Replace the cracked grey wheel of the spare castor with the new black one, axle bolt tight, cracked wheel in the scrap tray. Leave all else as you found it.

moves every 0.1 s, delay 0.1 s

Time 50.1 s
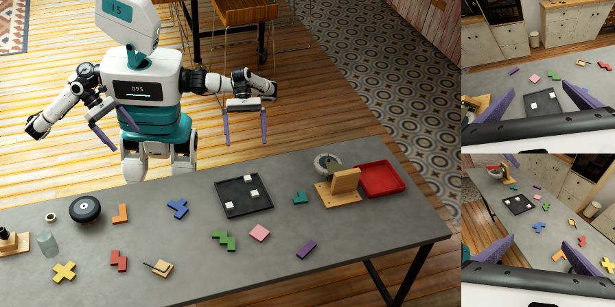C544 R400810583563567459451493413128e303816609 L516803570508565424401495486128e542811666

hold
R495501494501502500500 L496501494500501500500
R488502486502505501500 L491503484501502500500
R479503477502510501500 L479505476502504499500
R470503470503514502500 L466506473502505499500
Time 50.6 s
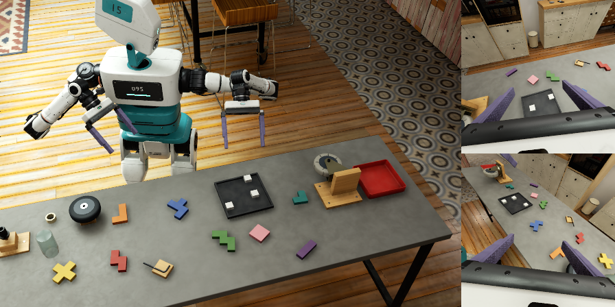C544 R395811578559568456444494417128e300816611 L511805564505566425401496489128e543806662

R465504467504515502500 L460506470502506499500
R465503464503515501500 L461507466502506499500
R464504464503516501500 L462508465502506499500
R463505466502516501500 L460508466502507499500
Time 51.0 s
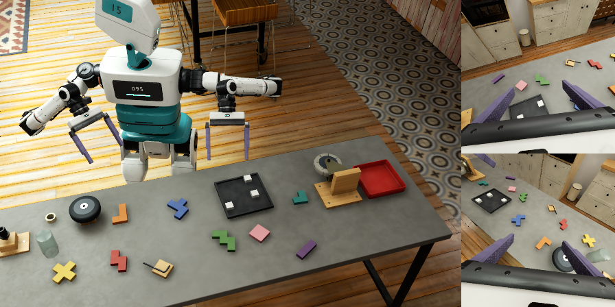C544 R381812564548571449429497430128e296815614 L496808552501569427400498496128e545795651

R461504469502518501500 L458508471502508499500
R457504474502520501500 L455508476502508500500
R454504482501522500500 L452509484502509500500
R451505491500524499500 L449510493502510499500e483471471
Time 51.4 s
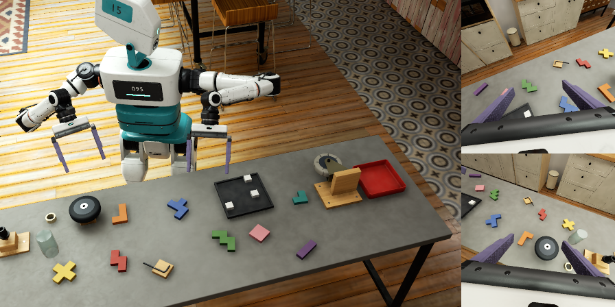C544 R360814551529574439410499457128e290813620 L474812539493572431400499509128e539776630

R452505497499524500500 L451510499502509499500
R457504499498521500500 L456508500501508500500
R467503498498516499500 L467507499501507500500
R478502497499511499500 L478504497501505500500
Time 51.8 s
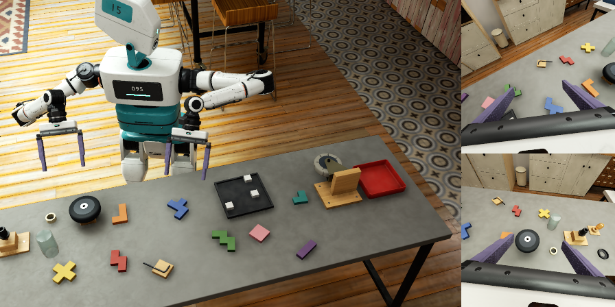C544 R343816550511572432401500484128e285813626 L457816539487574434402500520128e533768621

R488501497500506500500 L487503498
hold
hold
L500499500
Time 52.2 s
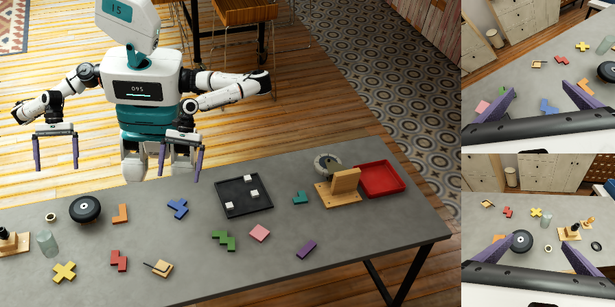C544 R339816549506572431400500492128e284813628 L452817539485574435403500523128e529765618

hold
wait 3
B500500503
B501500508
B502500514
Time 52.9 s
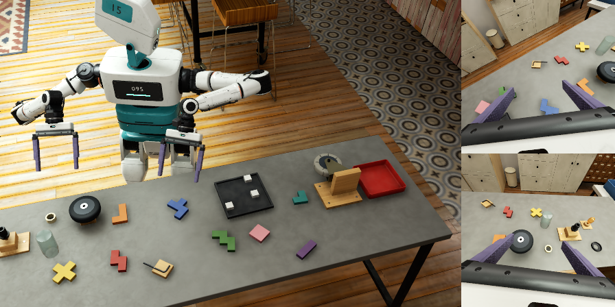C544 R340816549506572431400500491128e284813627 L453817539485574435403500522128e530765619

B502500520
B503500525
L501500500 B503500530
B504500535
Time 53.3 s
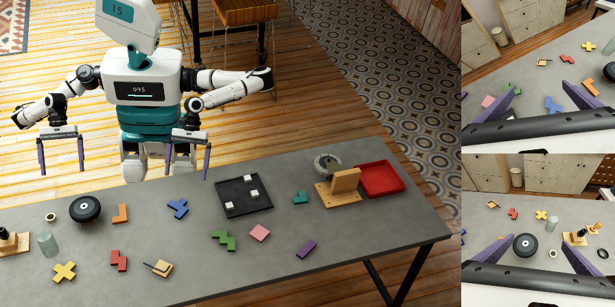C544 R348816544511572432401500485128e288813616 L462817541489574434401500516128e534765627

R501500500 L501500500 B504500540
B505500544
B506500549
B506501554
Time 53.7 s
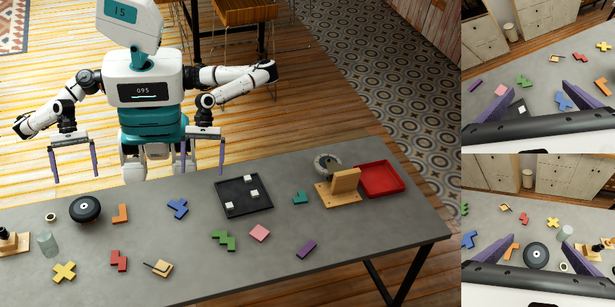C544 R365816535519572434404500472128e297813598 L479817547498574433400500503128e539766642

R501500499 B506501558
L501500501 B507500561
B507500565
B508501569
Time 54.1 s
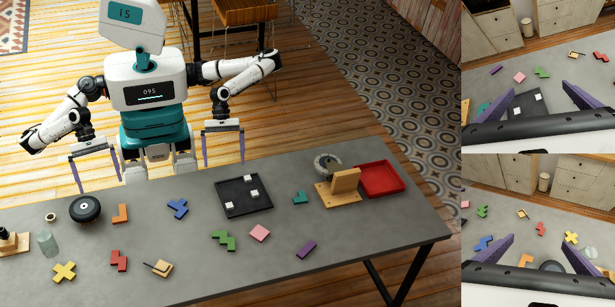C544 R392816526531572438411500455128e314813576 L501817559510574433401500485128e543766665

B508501572
B508500575
B508500577
B509501579
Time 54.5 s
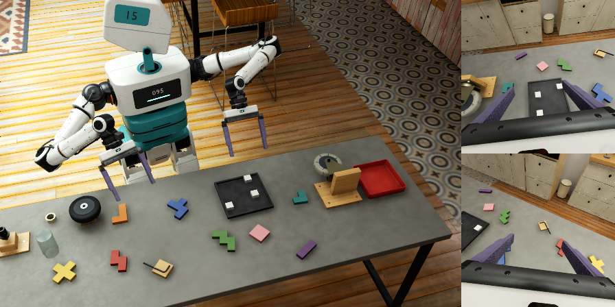C544 R426817523544572447423500436128e339813553 L525817579525574437407500463128e542766692

B509501580
L501501501 B509501582
L500500501 B509501583
R500499501 B509500584
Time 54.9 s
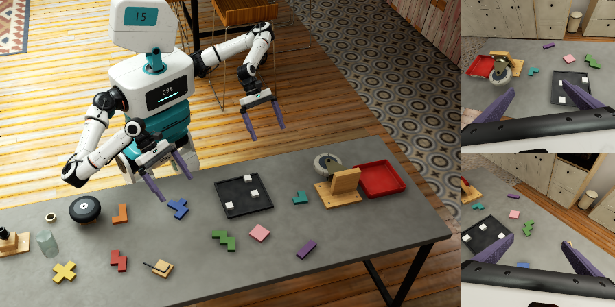C544 R463817528556572460441500419128e372813536 L545817607539574446419500441128e533766721

B509500585
R500500500 B510501585
B510501584
B509501583
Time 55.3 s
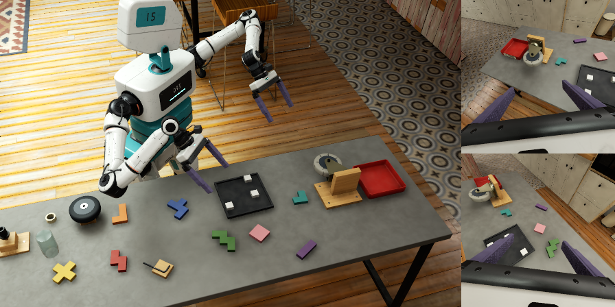C544 R499816543565572476464500407128e410813527 L558817641552574458437500422128e517766748

B509501582
B509501581
B509500579
B508500577
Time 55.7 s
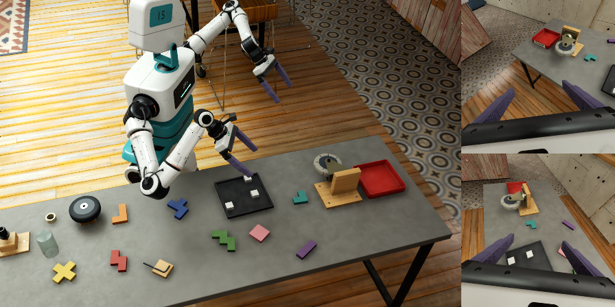C544 R530817566569572493489500401128e447813528 L562817676561574472459500409128e496766768

B508500574
B508501571
B508501568
B507501565
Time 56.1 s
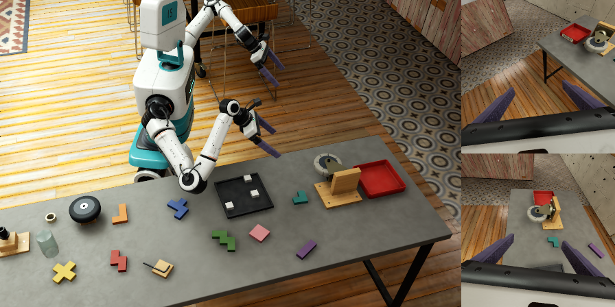C544 R551816592569572508512500401128e478813536 L558817706566574486480500402128e473766782

L500500499 B507500562
R499500499 B506500558
B506500554
B505500549
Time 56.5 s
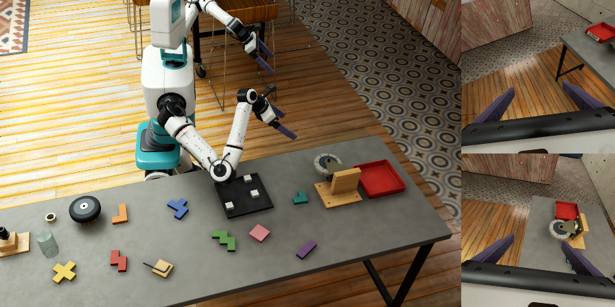C544 R563817614566572519528500404128e497813545 L551817728567574498497500400128e457766787

B505500544
B505500540
B504500535
B503500530
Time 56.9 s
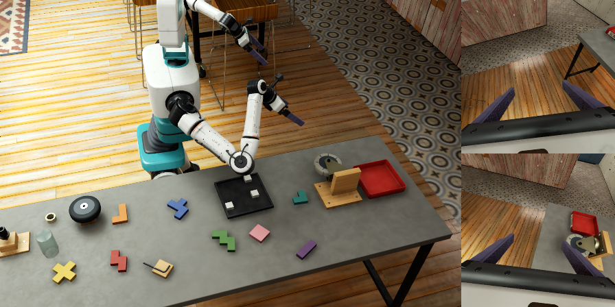C544 R570817636563572529542500409128e517813558 L541817746567574508512500401128e438766791

R499499499 B502501524
L501500499 B502500519
B502500513
R501501499 L501500499 B501500508
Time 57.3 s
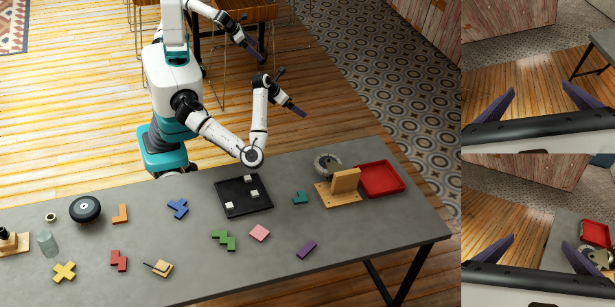C544 R572816646560572534549500413128e524813564 L535817754566574513519500402128e431766792

hold
B493500498
B482500493
R498499499 B470500489
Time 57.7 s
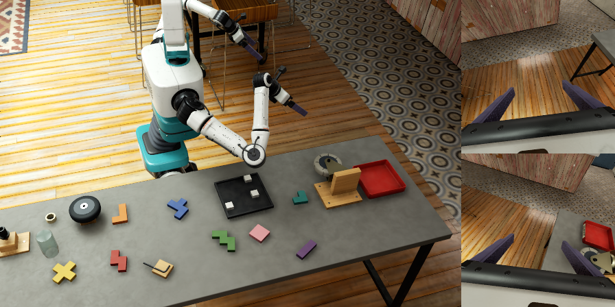C544 R571817646560572534549500413128e520813563 L534817754566574513519500402128e429765791

B460500486
B451501483
B444501480
B439501478
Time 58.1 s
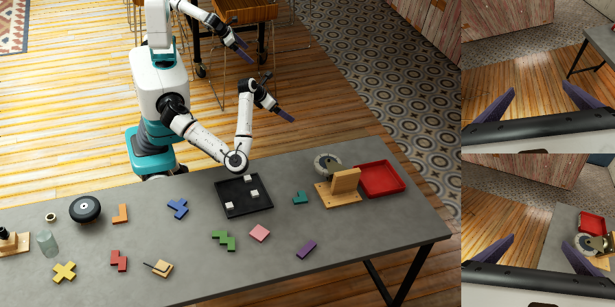C544 R552817634562572531545500411128e495813551 L520817743566574510515500401128e416765784

R499499499 L499499499 B437501477
B436502477
B438502478
B443501480
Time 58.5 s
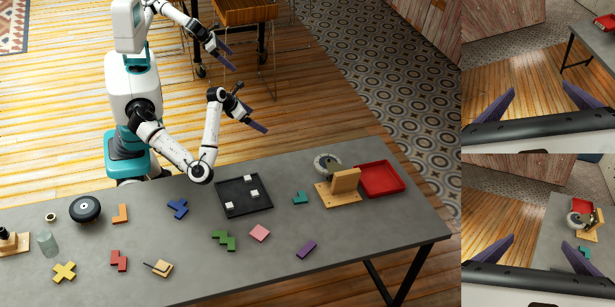C544 R527816618564572527539500408128e469813541 L502817730567574506509500400128e402765778

B450501482
B458501484
R501501501 L501501501 B467500488
B478500492
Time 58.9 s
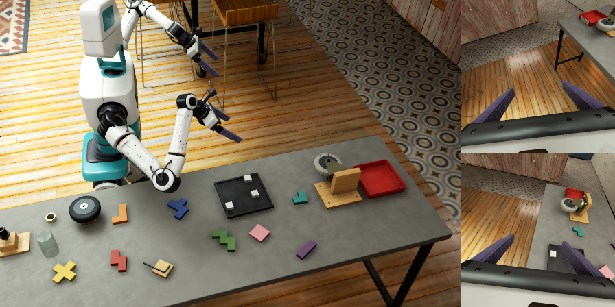C544 R500816605565572523533500406128e436813531 L482816718567574502503500400128e385765772

B489500496
hold
hold
hold
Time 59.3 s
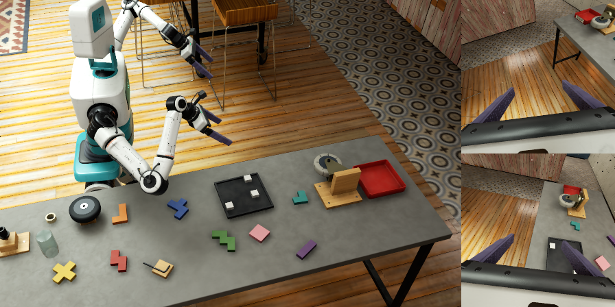C544 R496816603566572523532500405128e433813530 L479817716567574501501500400128e383765771

hold
hold
hold
R494502489502501502460
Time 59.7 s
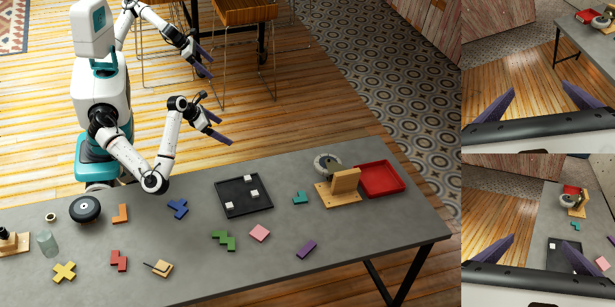C544 R496816603565572523532500405128e433813530 L479817716567574501501500400128e383765771

R487504477504502503460
R481505465505503505460
R479506460506504506500
R483505468505503505460
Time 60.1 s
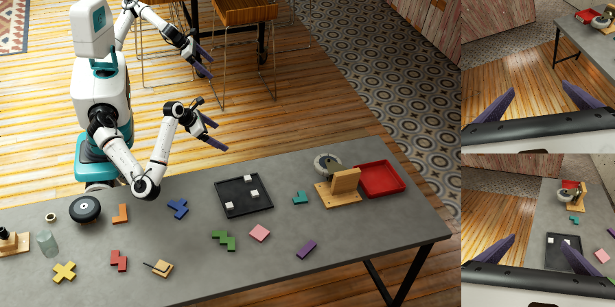C544 R490818591562574525529508405102e417809517 L479817716567574501501500400128e383765771

R488503479503502503460
R491502484502502503460
R492503485502502503460
R492503487501501503464e465456485
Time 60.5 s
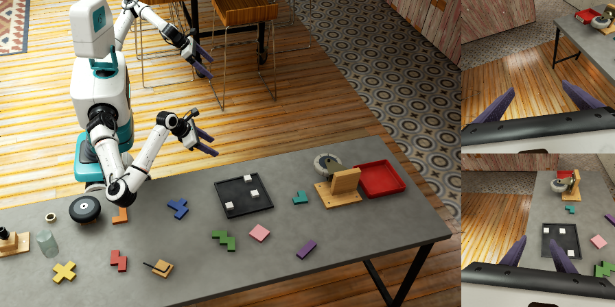C544 R485820583560576527525514404051e406803510 L479817716567574501501500400128e383765771

R491502486502500503500e456431490
R487503477503502504500e444424497
R483503466505504504500e440442505
R480504460506505505500
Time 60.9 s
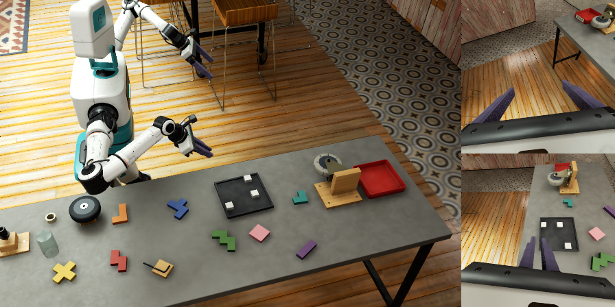C544 R480821575556578528522518404015e387777506 L479817716567574501501500400128e383765771

R477506456507505507500
R476507454506505507500
R475507454506505507500
R474507455506505508500
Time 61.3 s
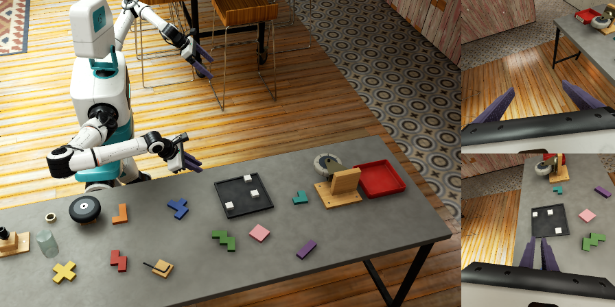C544 R470823556552579531513529405015e364766510 L479817716567574501501500400128e383765771

R474507455505505509500
R475507455505505509500
R475507455505505509500
R475508454504505509500
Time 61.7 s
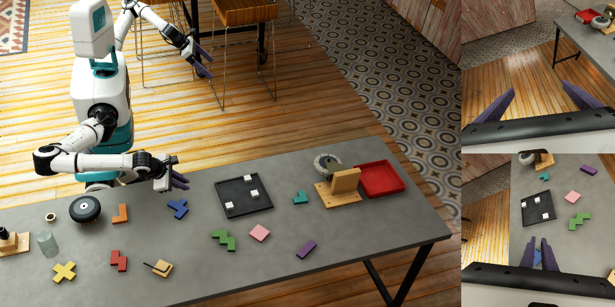C544 R458826534545582536500540408015e352767514 L479817716567574501501500400128e383765771

R475508454504505508500
R475507454504505508500
R474507454504505509500e504504497
R475507455504505509500
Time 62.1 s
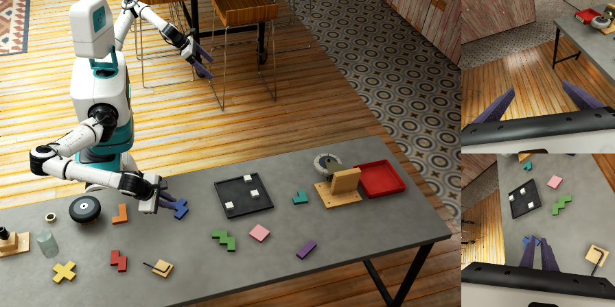C544 R446829514538584539488546412015e351769514 L479817716567574501501500400128e383765771

R475507455504506509500
R475507454504506509500
R476507454503505509500
R476509455503505509500
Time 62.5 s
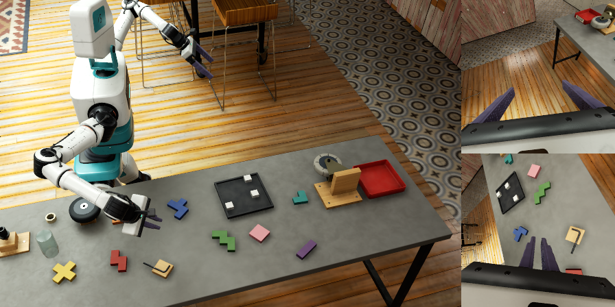C544 R435832493531585542475550417015e356770511 L479817716567574501501500400128e383765771

R476511455503506510500
R479518461503505509500
R485530473501503506500
R492537484500502503500
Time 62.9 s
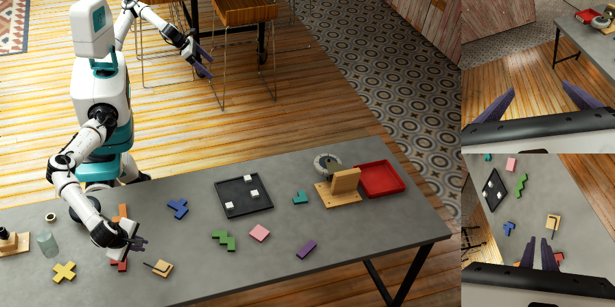C544 R425837477524586545464551422015e366774508 L479817716567574501501500400128e383765771

R497536493
R500530498499500501500
R501521500
R501513501
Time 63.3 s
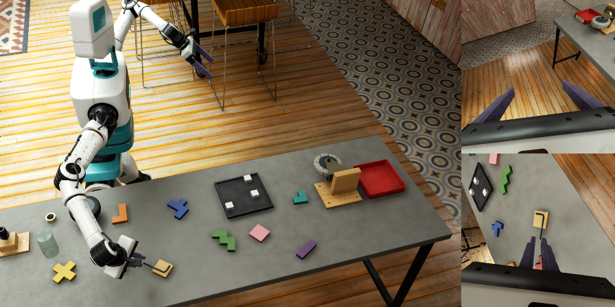C544 R423852473523586545461551423015e370779506 L479817716567574501501500400128e383765771

R500506500
hold
hold
hold
hold
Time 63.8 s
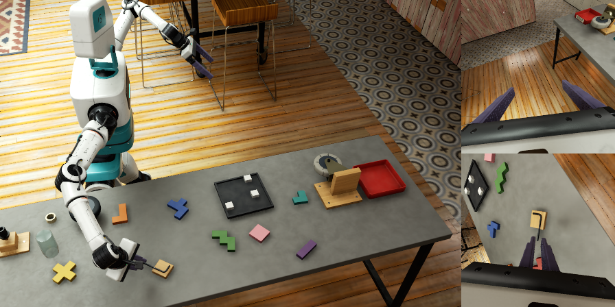C544 R423855473523586545461550423015e371780506 L479817716567574501501500400128e383765771

R502506503
R504513506
R507520509
R508524510
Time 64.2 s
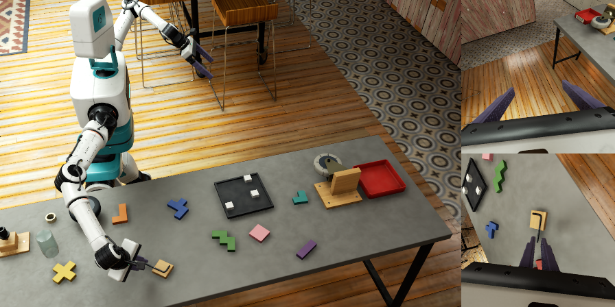C544 R425860475523587545461550423015e371781506 L479817716567574501501500400128e383765771

R506521510
R504516508
R503512506
R503510505
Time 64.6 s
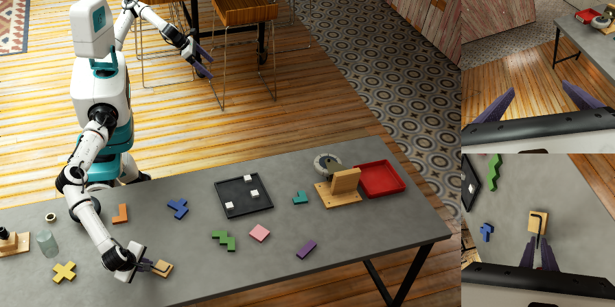C544 R427868479523586545461550423015e371782506 L479817716567574501501500400128e383765771

R502507503
R501504502
R501502501
hold
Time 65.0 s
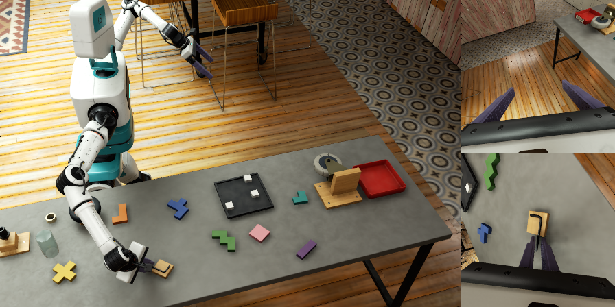C544 R428870480523587545461550423015e372782506 L479817716567574501501500400128e383765771

R500500500
R500500500499500500485
hold
hold
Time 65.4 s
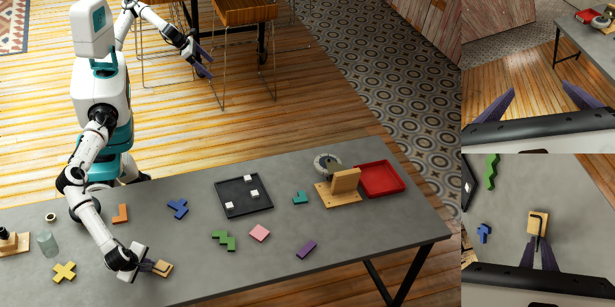C544 R428870480523587544461550422015e371782506 L479817716567574501501500400128e383765771

hold
hold
R499500500
hold
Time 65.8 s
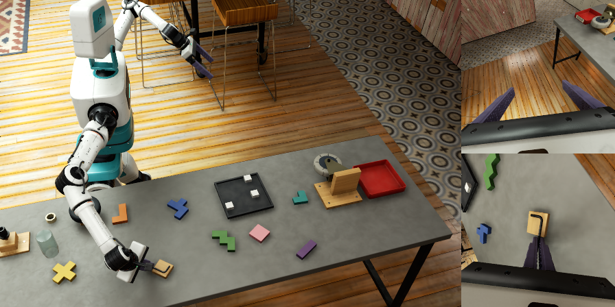C544 R428870480523587544461549422005e371782506 L479817716567574501501500400128e383765771

hold
hold
R500496500e498502499
R500489500e495500500
R500474500
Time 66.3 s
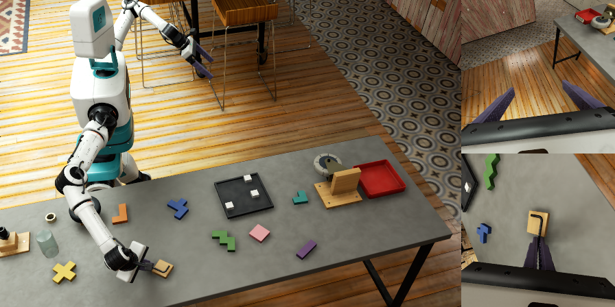C544 R428869480523587544461549422005e370782506 L479817716567574501501500400128e383765771

R500460500
R501451502501500500500
R502449506501499499500
R506454516499495495500
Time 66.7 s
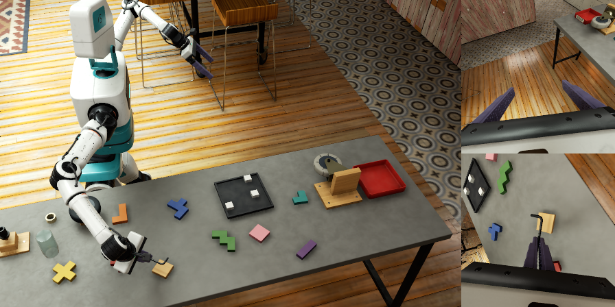C544 R428854480523587544461549422005e366777507 L479817716567574501502500400128e383765771

R512462529498490491500
R516475540496485487500e474495508
R519487547495483484500e472502508
R520493550495483483500
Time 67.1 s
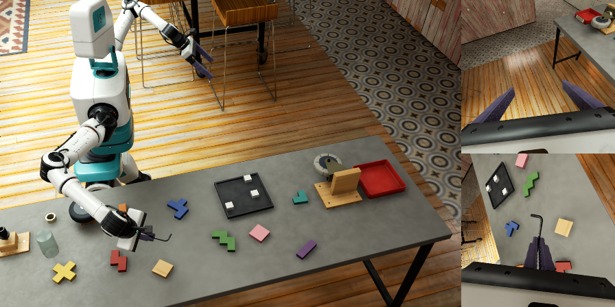C544 R434837495528586543483548414005e354772512 L479817716567574501502500400128e383765771

R520495551494483483500
R521495551493483483500
R521495550493483483500
R520495550492483483500
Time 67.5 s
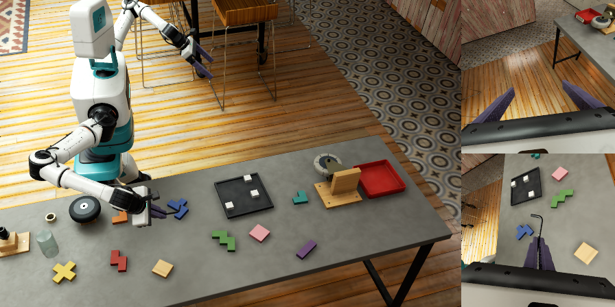C544 R442835514537583542513540409005e347773514 L479817716567574501502500400128e383765771

R520495550491483484500e494511500
R521495550491484484500
R521495550491484484500
R520495550490485484500
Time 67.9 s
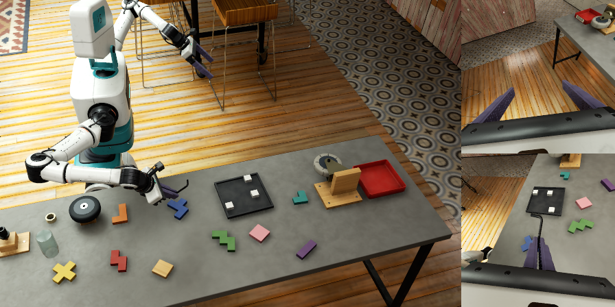C544 R452832539547578541546518413005e345777514 L479817716567574501502500400128e383765771

R521494549489485484500
R526494546488485484500
R532495541488485484500
R538496537488486485500e545507485
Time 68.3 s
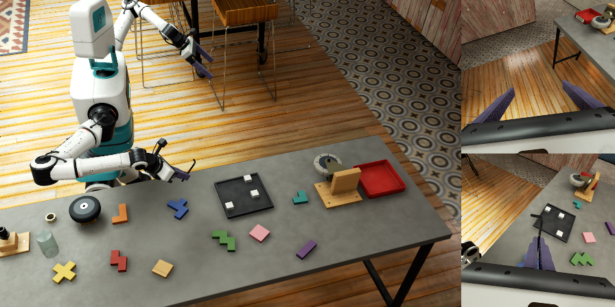C544 R462830559556574538566489426005e356777510 L479817716567574501502500400128e383765771

R541495536488487486500e554512486
R539495538488488486500e557516490
R536496540488489487500
R532496542488490488500
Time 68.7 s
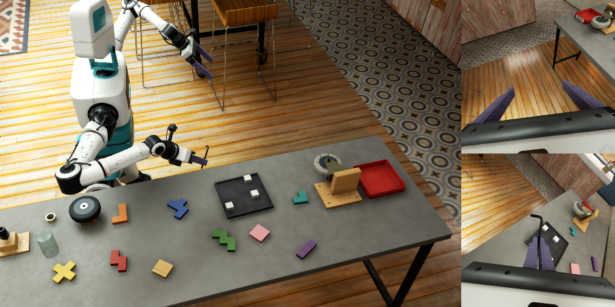C544 R478828574562569537574465443005e374782505 L479817716567574501502500400128e383765771

R528496544489491488500
R523496548489491488500
R518495550488491489500
R513495551487491489500
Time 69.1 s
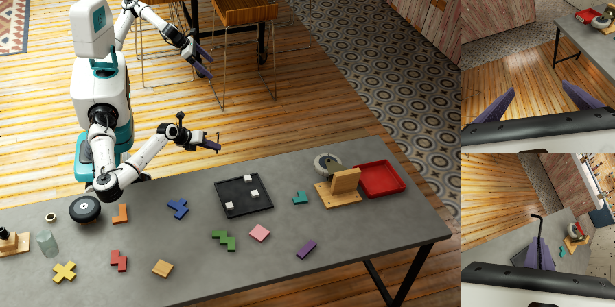C544 R491826597569563535572440465005e409797511 L479817716567574501502500400128e383765771

R508495552487491488500e557520535
R502495552485490487500e553514540
R498495551484490487500e549510545
R495495546484490487500
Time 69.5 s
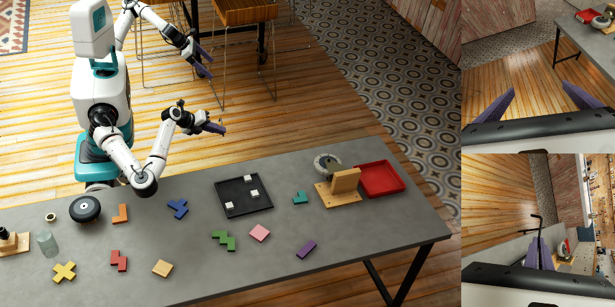C544 R494824617574558533565425487005e428803523 L479817716567574501502500400128e383765771

R492494539485491488500
R493496528488493491500
R496497518491495494500
R498499509
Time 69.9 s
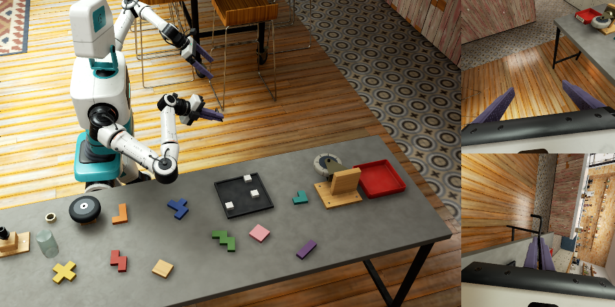C544 R491822634580552530551415513005e443805541 L479817716567574501502500400128e383765771

hold
R500500500500500500500
hold
B501500500
B503500501
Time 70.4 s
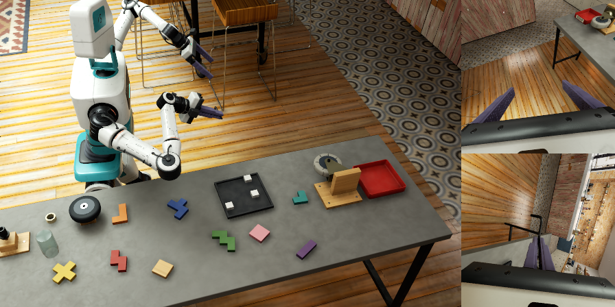C544 R491822636581551530548414517005e445805543 L479817716567574501501500400128e383765771

B508500502
B514500503
B521500505
B526500507
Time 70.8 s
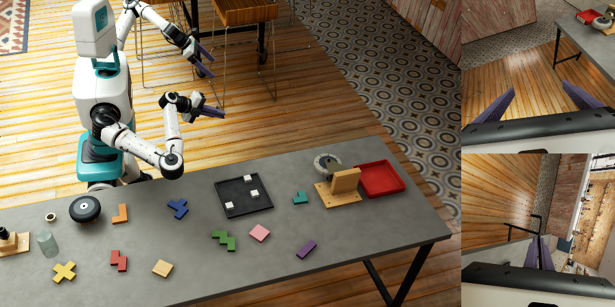C544 R495822638580551530548414518005e452805545 L483817717567574501502500400128e388765772

B531500508
B537500509
B542501510
B546501511
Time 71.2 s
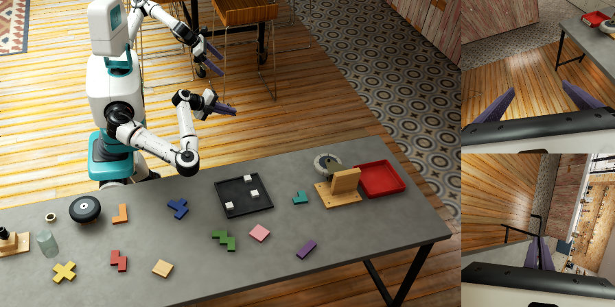C544 R508821643580551532548414519005e465805549 L493816722567574503504500400128e396765774

B550501512
B555500513
B558500514
B561501515
